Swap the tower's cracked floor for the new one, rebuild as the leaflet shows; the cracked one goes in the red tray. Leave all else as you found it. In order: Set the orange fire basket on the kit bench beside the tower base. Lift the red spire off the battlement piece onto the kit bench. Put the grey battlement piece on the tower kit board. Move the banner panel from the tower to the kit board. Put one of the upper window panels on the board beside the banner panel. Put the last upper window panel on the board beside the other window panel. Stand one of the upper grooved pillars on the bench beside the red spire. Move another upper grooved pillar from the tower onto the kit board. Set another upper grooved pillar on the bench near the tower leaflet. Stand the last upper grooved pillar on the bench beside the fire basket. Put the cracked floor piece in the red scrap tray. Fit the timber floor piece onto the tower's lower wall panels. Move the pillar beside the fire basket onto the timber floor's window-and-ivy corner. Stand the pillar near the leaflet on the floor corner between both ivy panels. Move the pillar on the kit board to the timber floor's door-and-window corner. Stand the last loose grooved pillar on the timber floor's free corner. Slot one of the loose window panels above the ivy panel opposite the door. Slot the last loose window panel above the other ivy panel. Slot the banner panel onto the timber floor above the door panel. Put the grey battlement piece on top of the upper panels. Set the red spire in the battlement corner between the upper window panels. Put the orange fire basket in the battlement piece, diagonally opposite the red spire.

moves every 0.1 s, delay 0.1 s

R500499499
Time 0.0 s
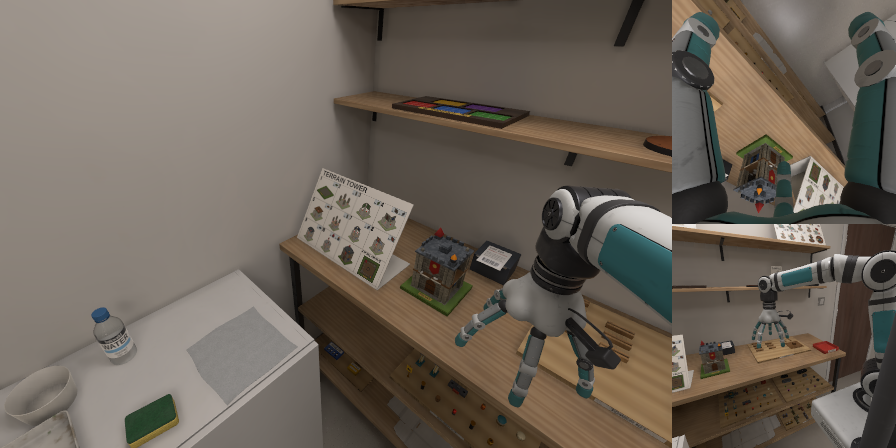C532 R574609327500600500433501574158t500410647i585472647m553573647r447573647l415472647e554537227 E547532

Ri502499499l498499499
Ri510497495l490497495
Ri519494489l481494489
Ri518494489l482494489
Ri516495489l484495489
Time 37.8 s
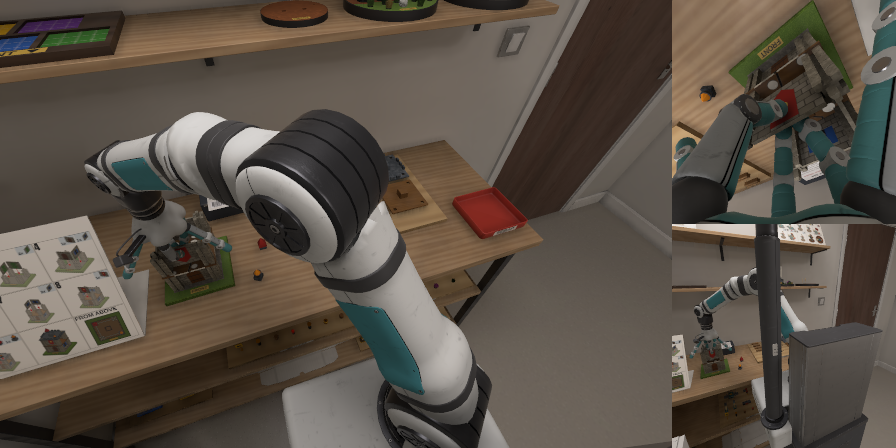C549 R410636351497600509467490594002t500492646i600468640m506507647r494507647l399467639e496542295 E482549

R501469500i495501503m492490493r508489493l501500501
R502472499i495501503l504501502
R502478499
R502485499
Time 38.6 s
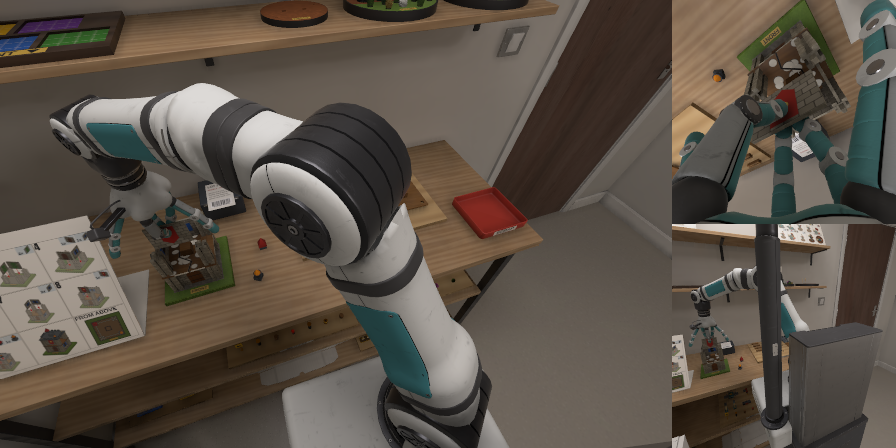C549 R410621352497600509467490594002t500492646i593470644m506507648r494507648l408470644e499540294 E482549

R509497510i498501501l503501501
R512498514
R517500521i497501501
R523502529
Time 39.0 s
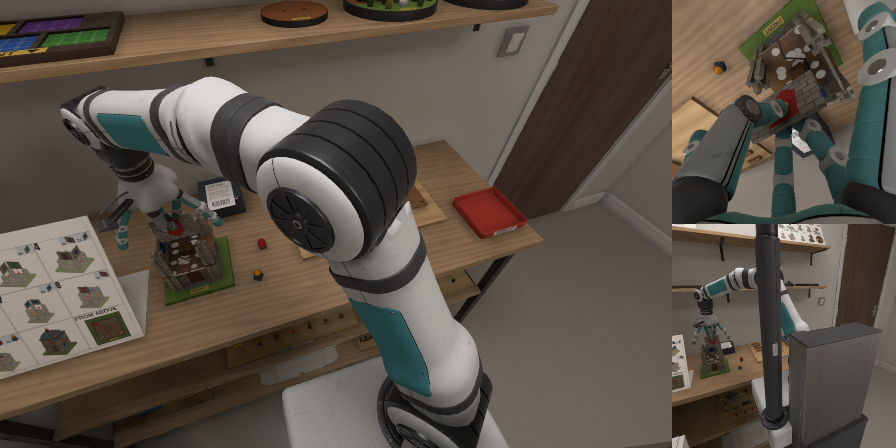C549 R414621357497600509467491594002t500492646i591471644m506507648r494507648l411471645e500540296 E482549

R531505538
R537509543
R538513544
R536515542
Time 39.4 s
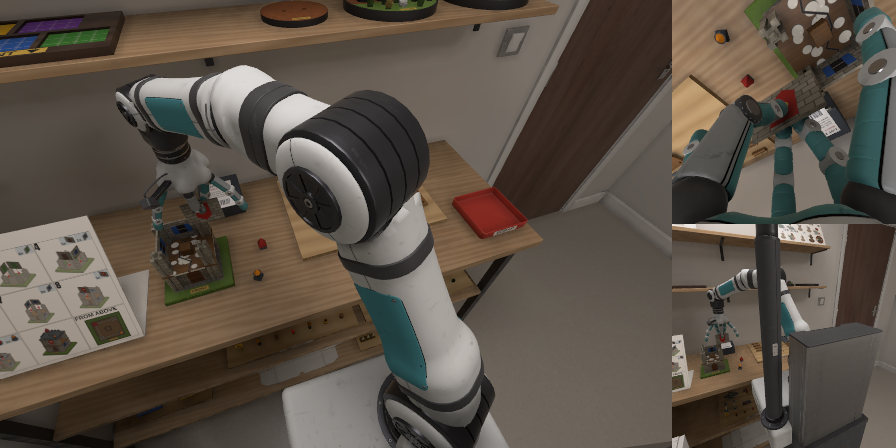C549 R427624374497600508467491594002t500492646i589471645m506507648r494507648l411471645e503540301 E482549

R535517543
R535519546
R535521549
R536523549
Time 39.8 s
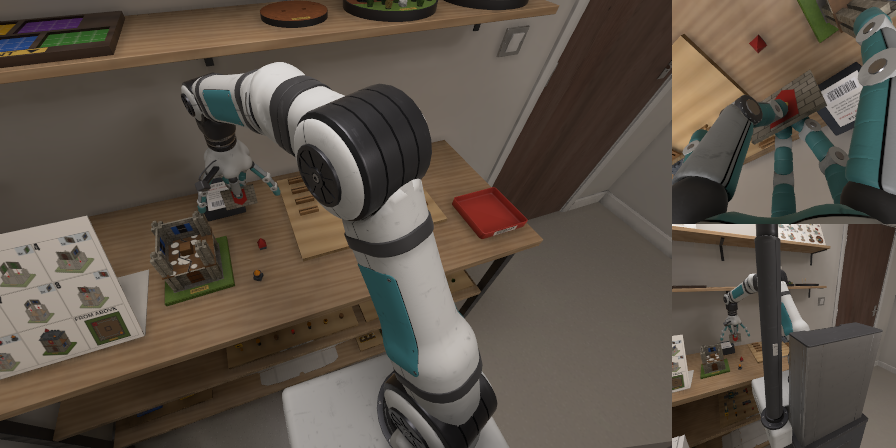C549 R442632393496600508467491594002t500492646i589471645m506507648r494507648l411471645e505544311 E482549

R536524550501501500500
R535524551
R534525551
R533525549
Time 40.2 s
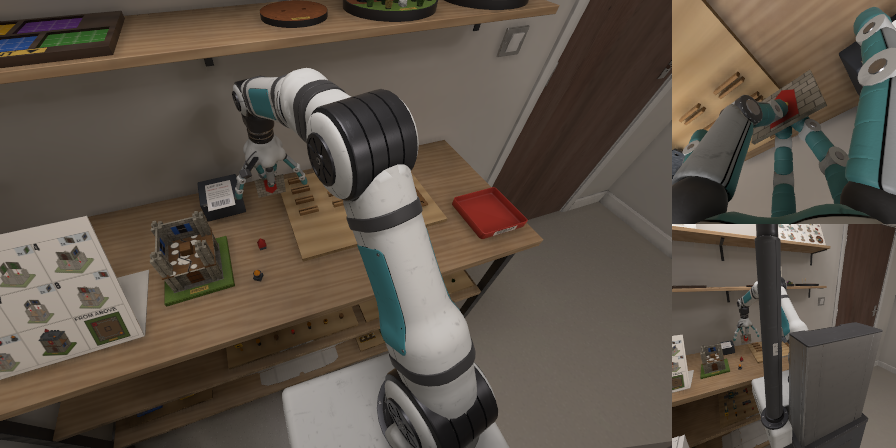C549 R457643415496600508468491594002t500492646i589471645m506507648r494507648l411471645e506553326 E482549

R530523543
R525520536501501500500
R517517526t500510494
R511514516
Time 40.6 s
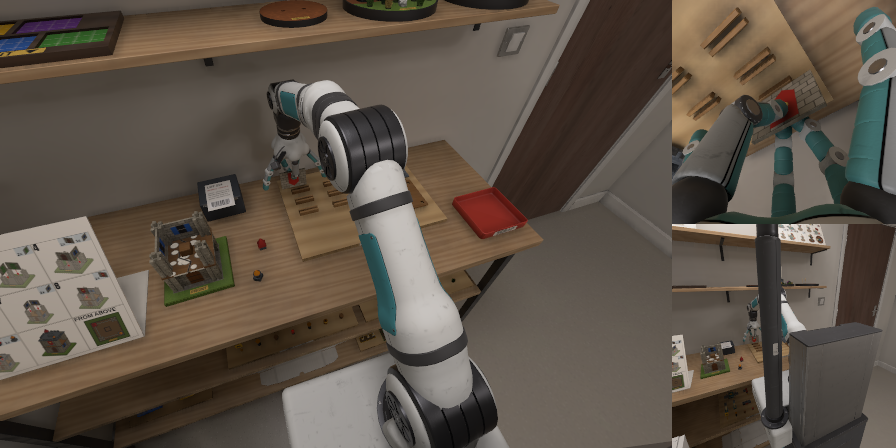C550 R469653433497600508468491594002t500492646i589471645m506507648r494507648l411471645e508564337 E482549

R506507507
hold
hold
hold
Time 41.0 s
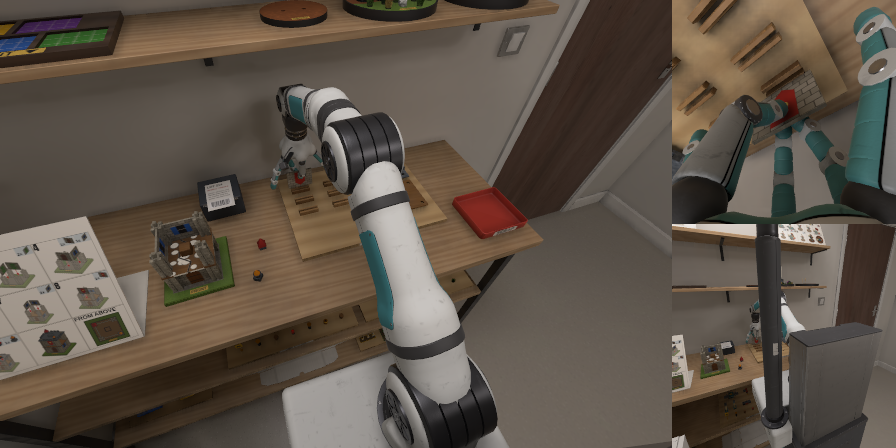C550 R470656436497600509468490594002t500492646i589471645m506507648r494507648l411471645e508566338 E482549

hold
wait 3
Rm492491494r509491493
hold
hold
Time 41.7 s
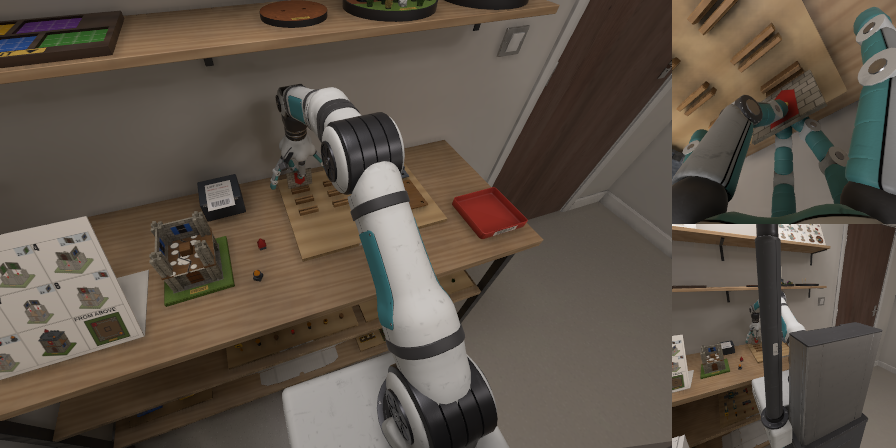C550 R470656436497600509468490594002t500492646i589471645m506508648r494508648l411471645e508566338 E482549

R500500499499500500500
R500501498498500499500
R500503498498501499500
R500504499
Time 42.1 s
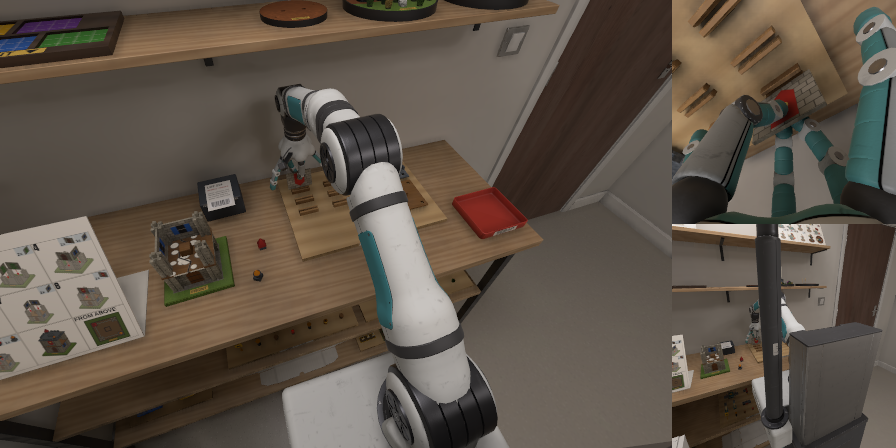C550 R470657435498600507469493595002t500492646i589471645m506508648r494508648l411471645e507567339 E482549

R501504500499500500500
R502504500
R502505499
R501505499
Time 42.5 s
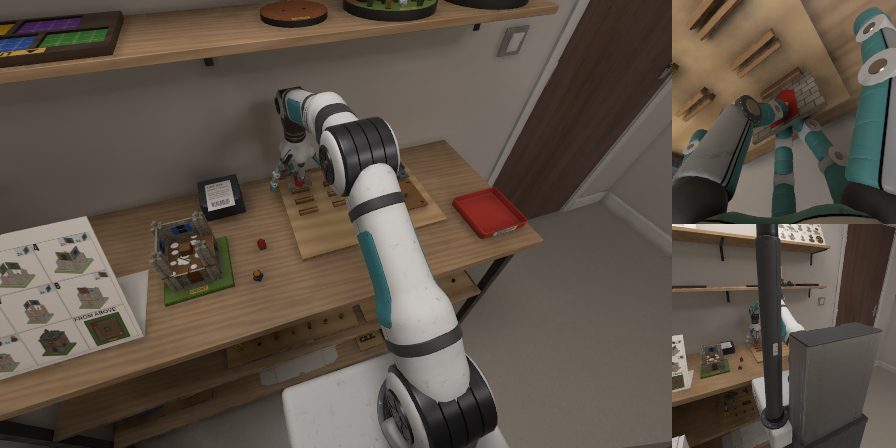C550 R470660435498600506469494595002t500492646i589471645m506508648r494508648l411471645e507568340 E482549

R501505499
R501504499
hold
hold
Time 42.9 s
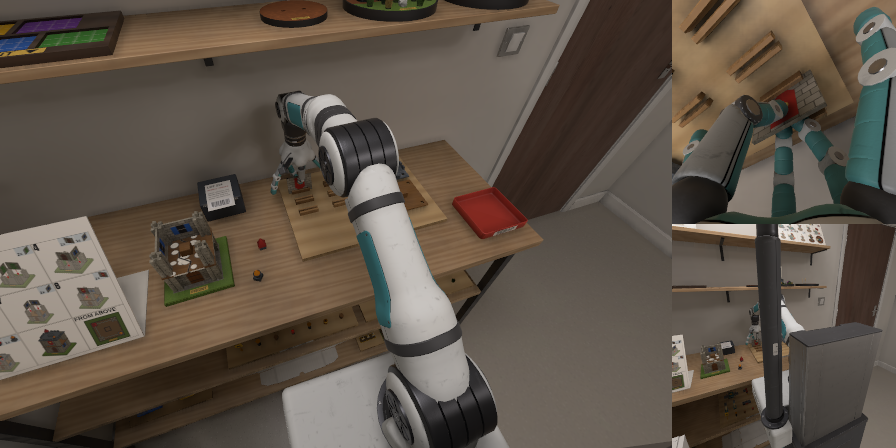C550 R470662435498600506469494595002t500492646i589471645m506508648r494508648l411471645e507569341 E482549

Rt500507496m495494495r506494495
R501498500t500502499m499499499r501498499
Rt500499500m500501500r500501500
hold
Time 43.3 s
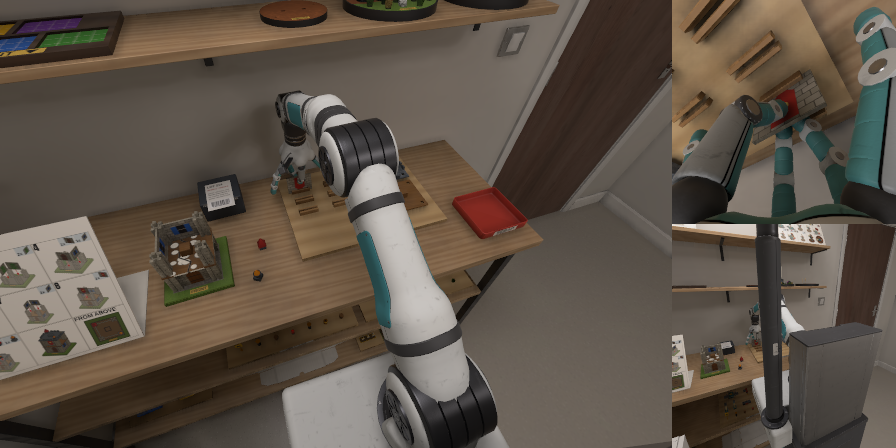C550 R470661435498600506469494595005t500492646i589471645m507509648r493509648l411471645e507569341 E482549

Rt500499500m501500500r500500499
Rm501500499r500500499
Rt500496499m502503499r498503499
R501498499t500491500i510497495m504506499r496505499l490497495
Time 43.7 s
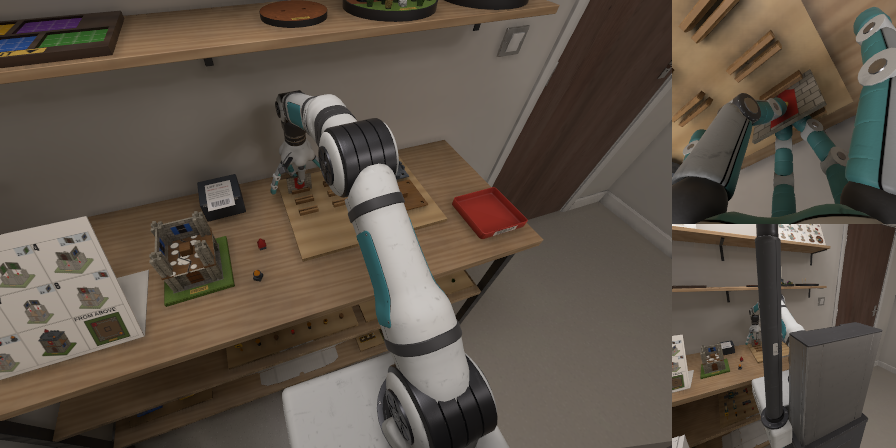C550 R470661435498600506469494595009t500489646i589471645m508510648r492510647l411471645e507569341 E482549

R501492499t500491500i513496492m503505499l487496492
R501486499t500495501i513496492l484495490
R502485499t500499501i513496491r499502500l485495489
R502488499i509497493m500501500l489496492
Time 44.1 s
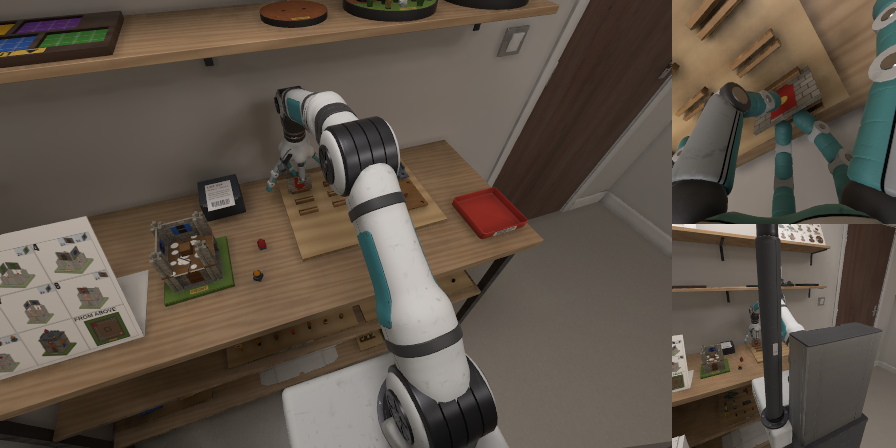C550 R470657435498600506469494595020t500482646i603467637m511514647r489514647l395466635e507568340 E482549

R501490499i507497494
R500491498i506498495m499500500l496499497
R498492497500498500500i503499498
R497492494500497500500i502499499
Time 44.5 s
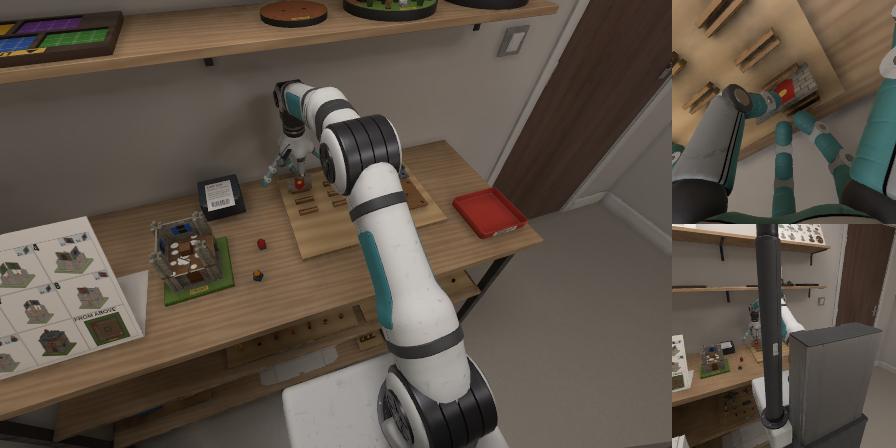C550 R469654435498600506468494594020t500482647i611464630m510514647r489515647l387464629e507567339 E482549

R493491491500496500500i502499499
R490490487500494500500
R484488480500490500500
R478485474500486500500
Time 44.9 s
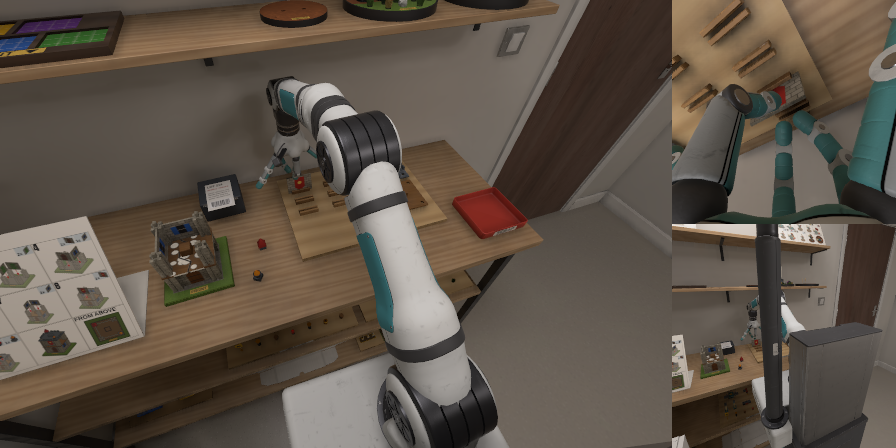C550 R464650429498600506459494591020t500482647i612464630m510514647r489515647l387464629e506562335 E482549

R472482467499481500500
R467479462499477500500
R463478458499475500500
R461478455499474501500
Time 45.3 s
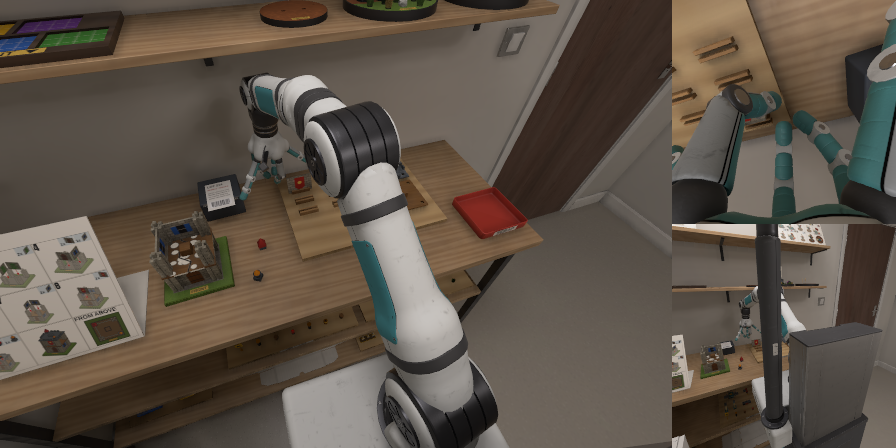C549 R448640412496600504428495570020t500482647i611464630m510514647r489515647l387464629e502555326 E482549

R462479457499475501500
R465481460500477501500
R468484463500479501500
R470486466499480501500
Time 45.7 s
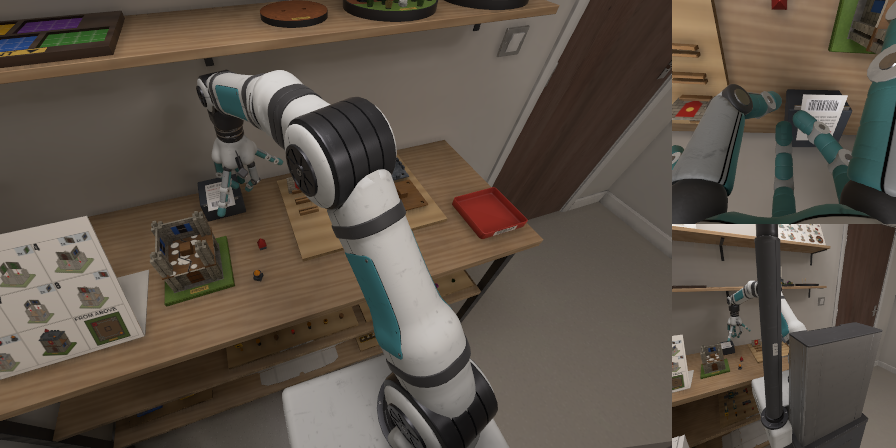C549 R434634397494600502411494545020t500482647i611464630m510514647r489515647l387464629e499550316 E482549

R472489468499482501500
R473491470500483501500
R475492472500483501500
R476494473500484501500
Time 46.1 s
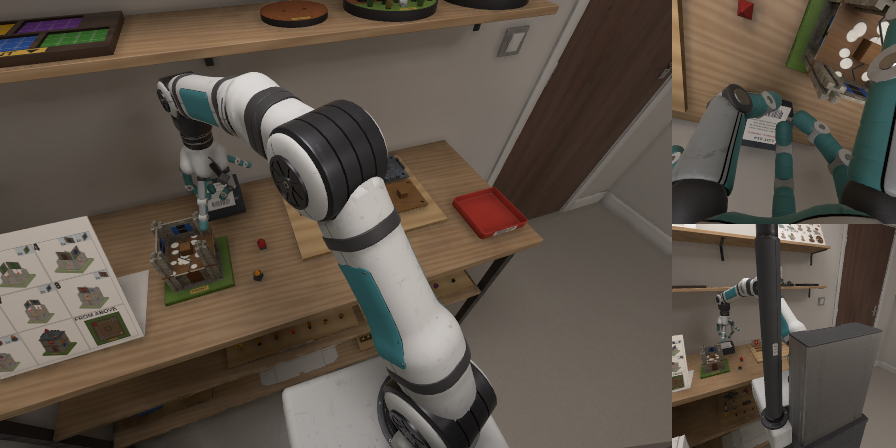C549 R422630384493600500402493520020t500482647i611464630m510514647r489515647l387464629e496548312 E482549

R474497472500483501500
R471499469500482501500
R467503466500480501500
R465506464500479502500
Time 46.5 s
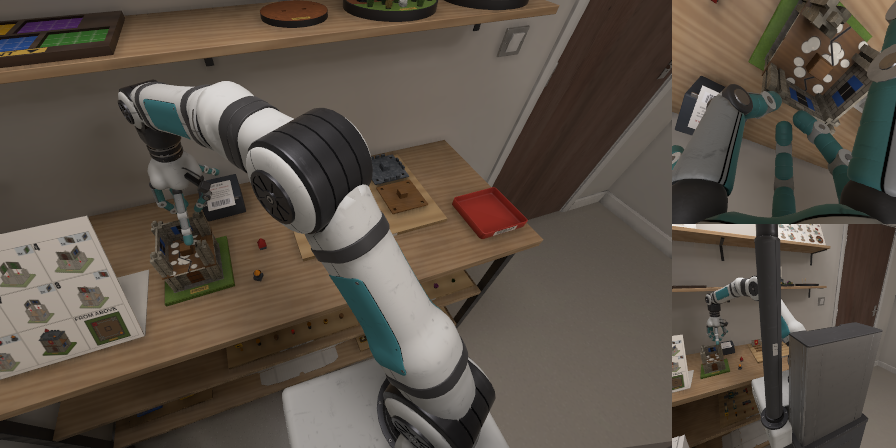C549 R408630371492600498401492492020t500482647i611464630m510514647r489515647l387464629e491549308 E482549

R467509467500481502500
R473511474501485502500
R482512482501490501500
R490512489500494501500
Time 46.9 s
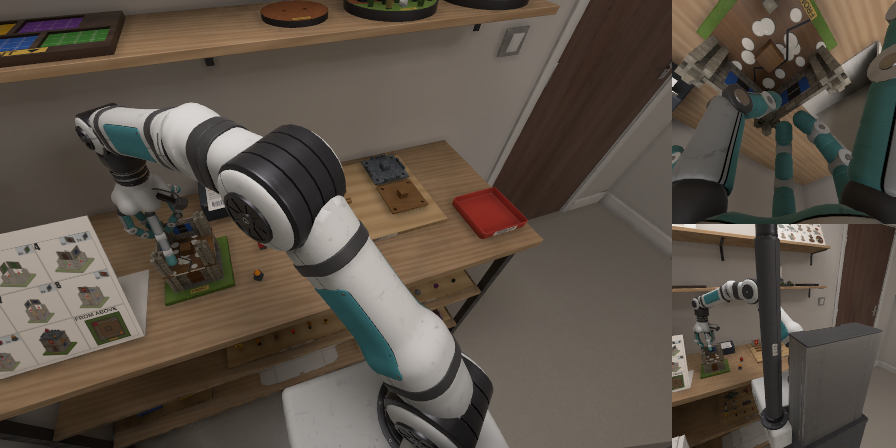C549 R396635360491600497405491470020t500482647i611464630m510514647r489515647l387464629e485552305 E482549

R496507495
hold
R501498499
R501498499500500500500
hold
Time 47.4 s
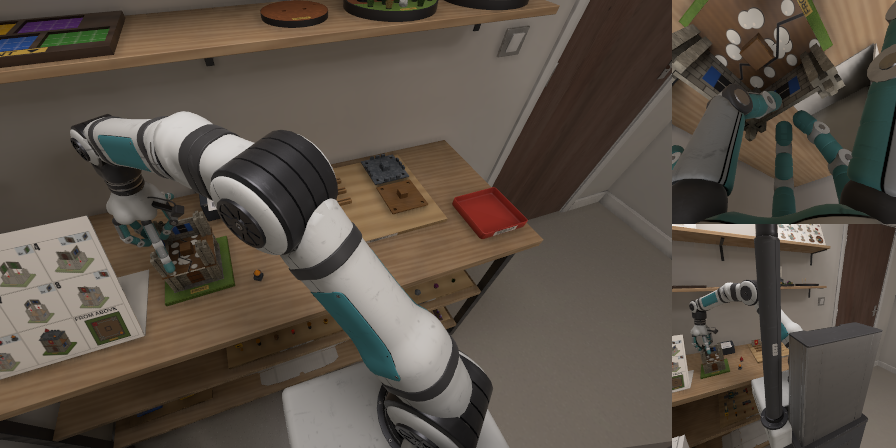C549 R395637358491600497406490468020t500482647i611464630m510514647r489515647l387464629e484553305 E482549

R501501499
R502507499
R502514499t500502500m499498500r501498500
R501513499t500505500m497496500r503496500
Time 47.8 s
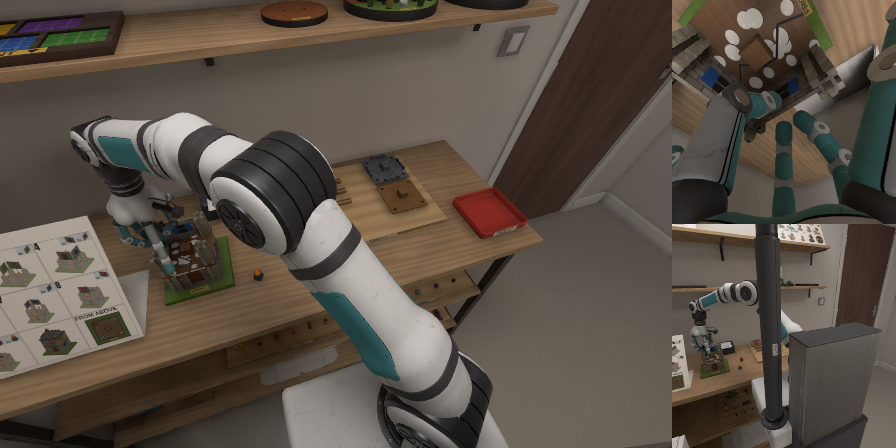C549 R395640358491600497406490467019t500483647i611464630m510514647r489514647l387464629e483553306 E482549

R501509499t500505500m497495500r503496500
Rt500506500m497495500r503495500
Rt500506500m497495500r504495500
Rt500506500m496495500r504495500
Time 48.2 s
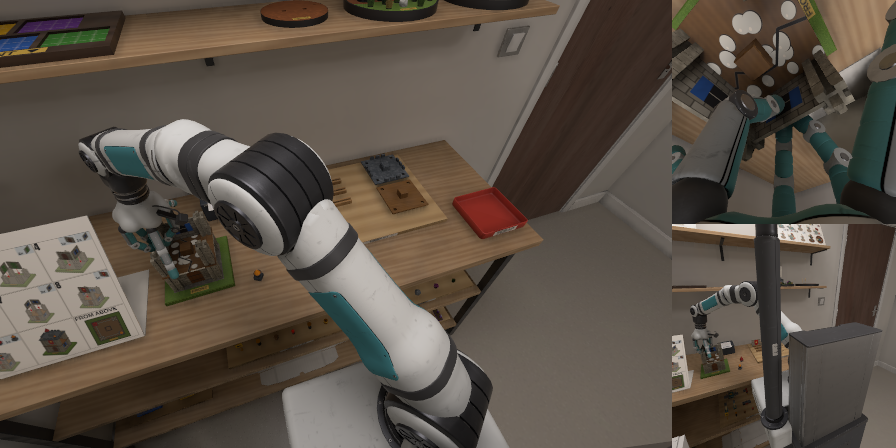C549 R395643358491600497406490468009t500488647i611464630m507510647r492510647l387464629e483554306 E482549

Rt500506499m495494501r504495500
Rt500502499m497497499r504495501
Rt500506496i500500499m495495495r504495496l501500501
Rt500510493i497501503m493491491r507492492l504501504
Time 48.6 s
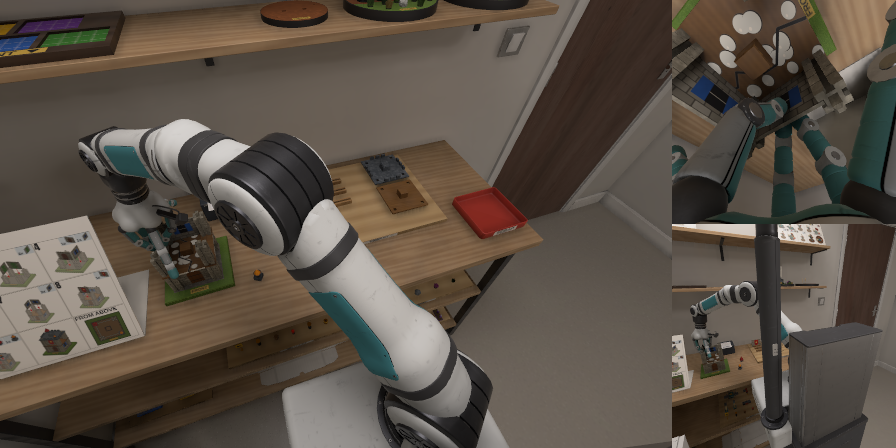C549 R395643358491600497406490468004t500491648i611464631m506508650r493508650l387464629e483554306 E482549

Rt500512492i494502505m492490491r508491490l507502506
R501497499t500511493i494502505l507502506
R501489499t500510494i494502505m493491493r507491493l506502505
R501480499i494502505l506502505
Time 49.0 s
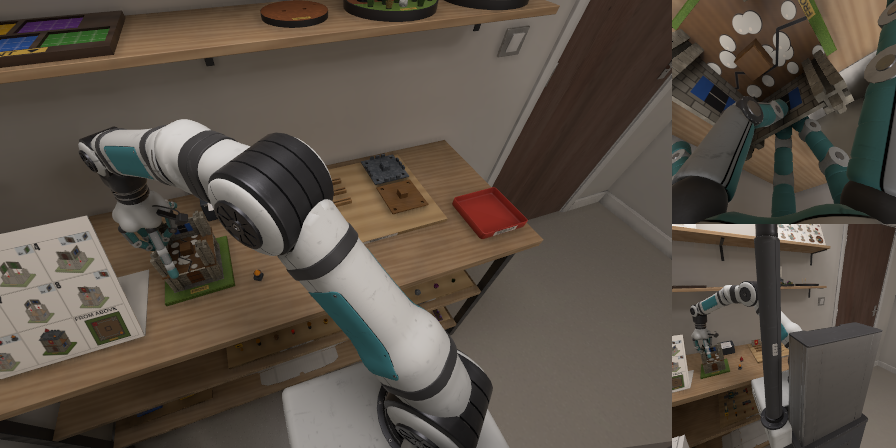C549 R395642358491600497406490468002t500493646i605466636m506508647r494508647l394465635e483554306 E482549

R502473499l506502505
R502470499
R501469500
R501472500
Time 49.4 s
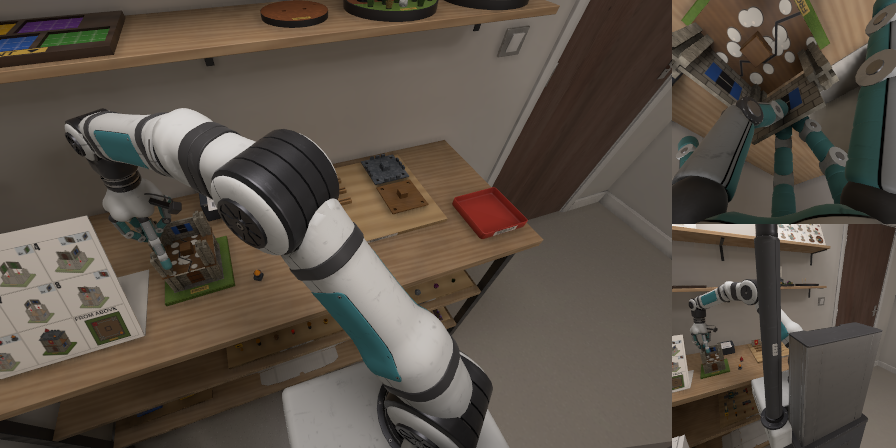C549 R395631358491600497406490468002t500493646i600467640m506508647r494508647l400467640e485552305 E482549

R501478500
R502483499
R502488499
R502490500r507492494
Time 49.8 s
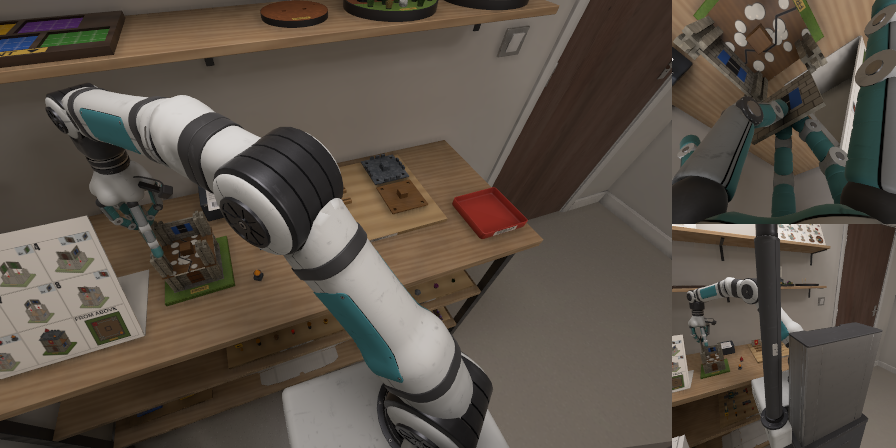C549 R395623358491600497406490468002t500493646i600467640m506508647r494508647l400468640e486551304 E482549

R504493501500501500500
R507494502500502500500
R511494505500504500500
R516494508500506500500
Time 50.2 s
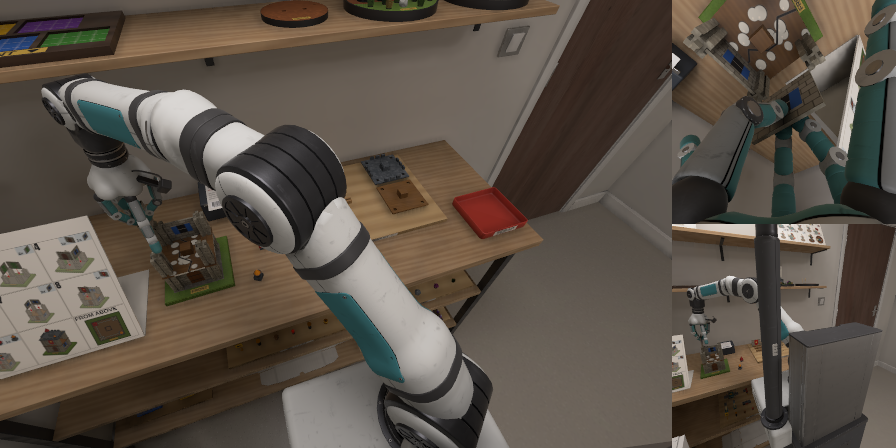C549 R396620359491600497405490470002t500493646i600467640m506508647r494508647l400468640e487550304 E482549

R523495512500510499500
R530495516500514499500
R537497521501518499500
R541501524501521499500
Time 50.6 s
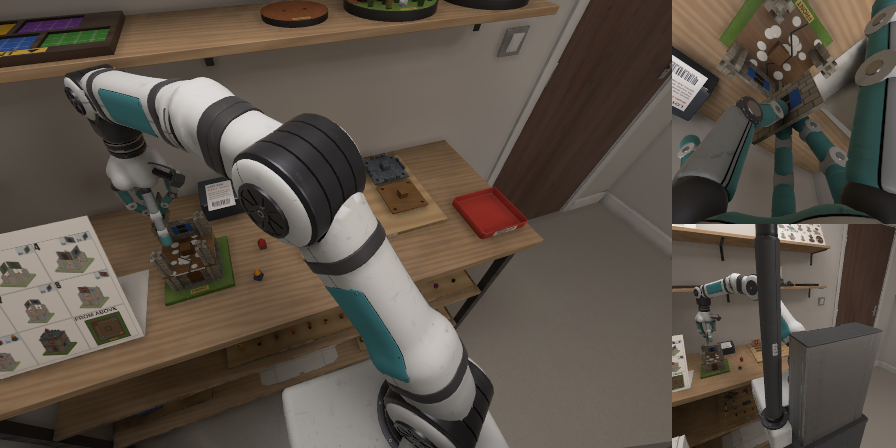C549 R407618365492600499401491486002t500493646i600467640m506508647r494508647l400468640e494546304 E482549

R540506524500521499500t500511494m492490493r506493495
R537509524500520499500
R534510522500518499500
R530510521500516500500
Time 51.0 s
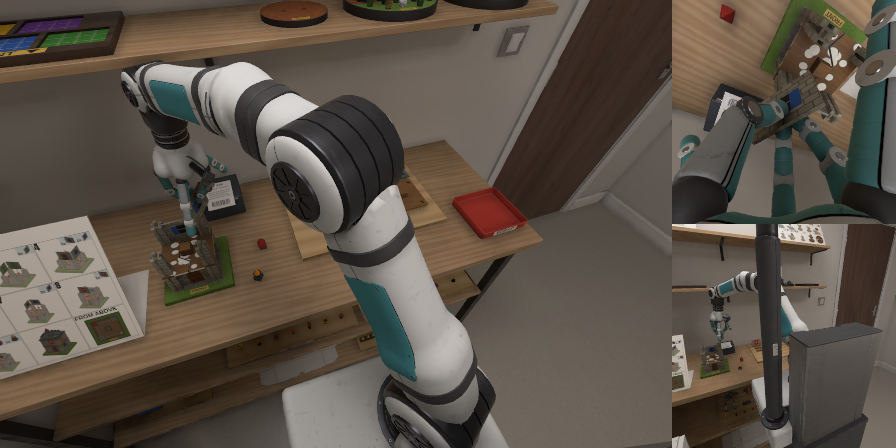C549 R423622376493600501402493517003t500493646i600467640m506508648r493508648l400468640e501543305 E482549

R528511520501515500500
R527513520501515500500
R528515522500516500500
R531516525500517500500
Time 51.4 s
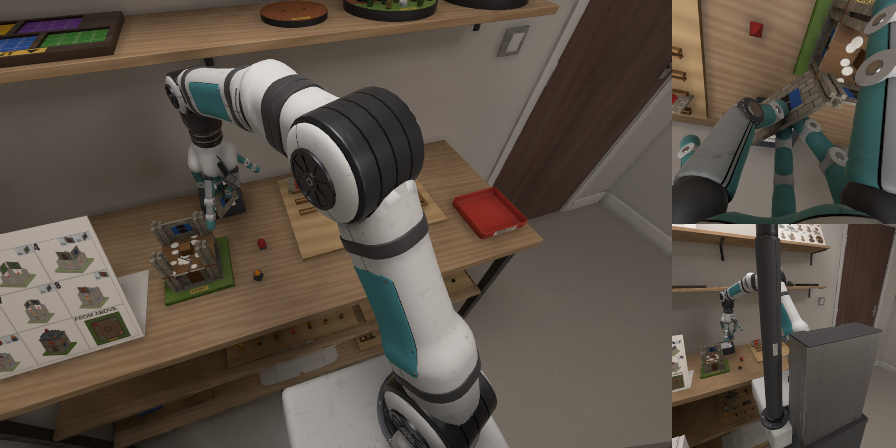C549 R435628385493600503408492539003t500493646i600467640m506508648r493508648l400468640e504543308 E482549

R536520530501520500500
R540523535501523500500
R542526539500526500500
R542527541500527500500
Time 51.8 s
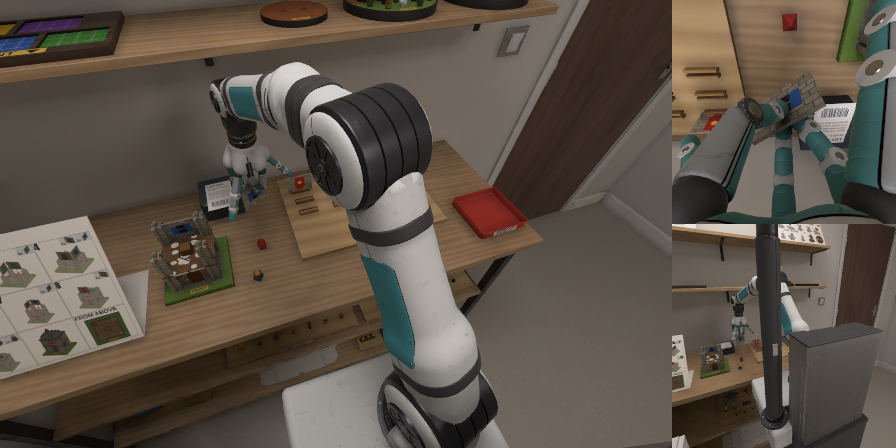C549 R450637399494600505425492566003t500493646i600467640m506508648r493508648l400468640e507545315 E482549

R541527541501526500500
R539525538502524501500
R534522532501520501500
R528519527501516501500
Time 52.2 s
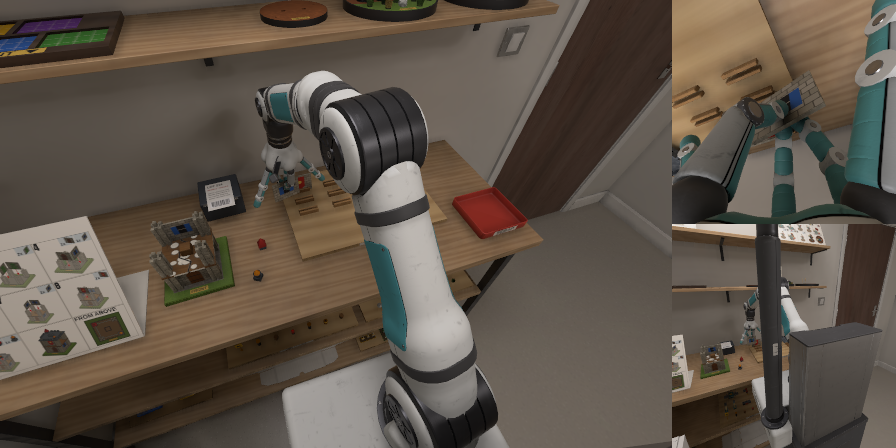C550 R467649416496600508455491589003t500493646i600467640m506508648r493508648l400468640e510552325 E482549

R520517519501511500500
R513514512501507500500
R506507505
Rt499511493m492489492r506493496
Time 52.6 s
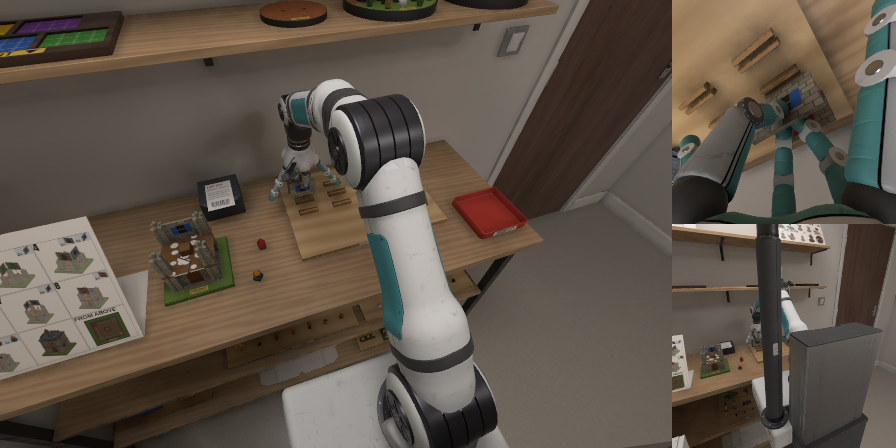C550 R474656424497600509469491594003t500493646i600467640m506508648r493508648l400468640e511555330 E482549

R501499499
hold
hold
R500501499499500500500
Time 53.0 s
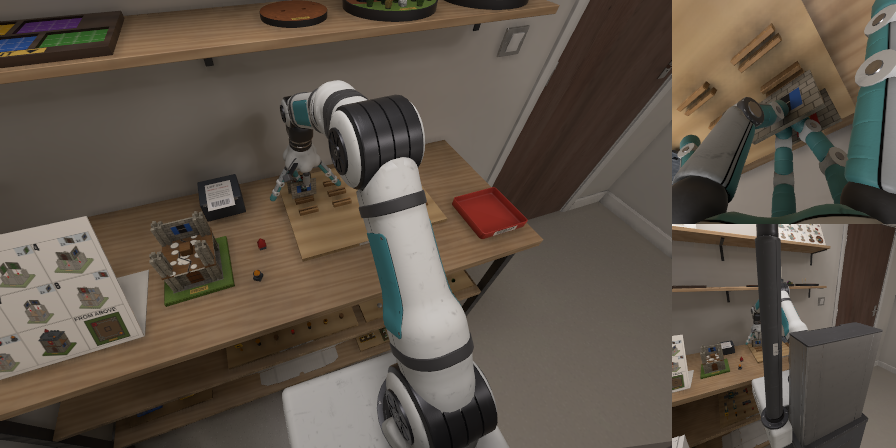C550 R474656424497600509468490594003t500493646i600467640m506508648r493509648l400468640e511555330 E482549

R499502498498500500500
R499504499498500500500
R500504499
R501504499
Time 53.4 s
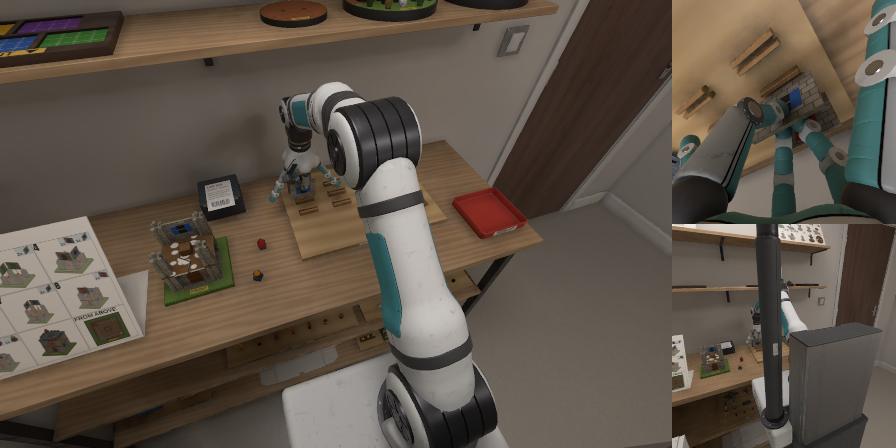C550 R474658424497600507468493595003t500493646i600467640m506508648r493509648l400468640e510557331 E482549

R502504499
R502505499
R502505499
R501505500
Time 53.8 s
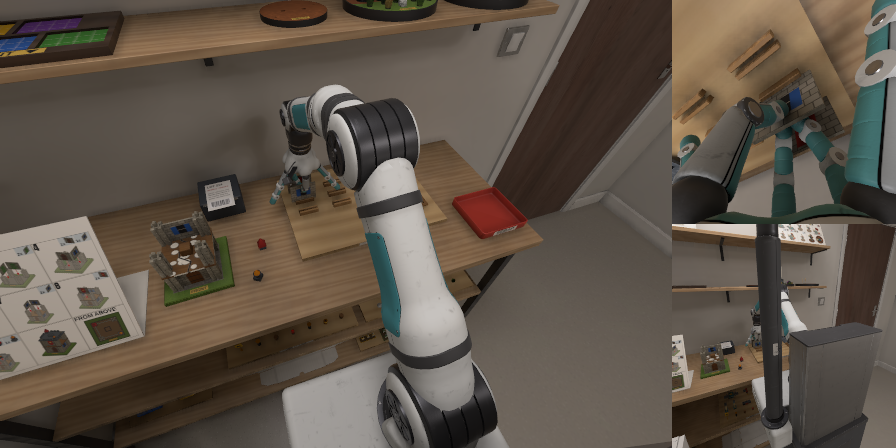C550 R474660423497600507468493595003t500493646i600467640m506508648r493509648l400468640e510557332 E482549

R501503500
hold
hold
R501500499t499507496m494493495r504496497
